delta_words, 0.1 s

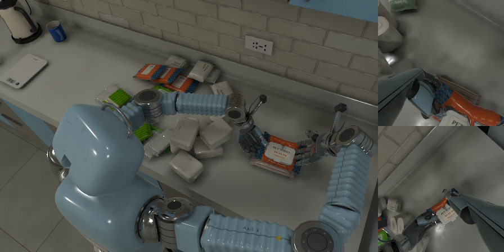R 214 829 506, -92 16 36, 28 91 30, 54, tips 57 140 61, 29 204 87, 4 218 89, -20 206 87, -44 176 77. L 177 983 564, 66 39 -65, 12 -90 -42, 26, tips 15 -67 127, 25 -111 127, 7 -107 127, -11 -108 123, -29 -111 107. Camera 1048, -9 82 57, 99 11 0

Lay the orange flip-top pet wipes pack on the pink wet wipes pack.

R left 21 up 9 away 5 tipaway 0 close 1t500501500i500500500m500500503r500500500l500500500 L left 2 away 2 tipaway 1 ccw 2 tipleft 3 open 4t503498497i499499500m499490500r500492499l500497499
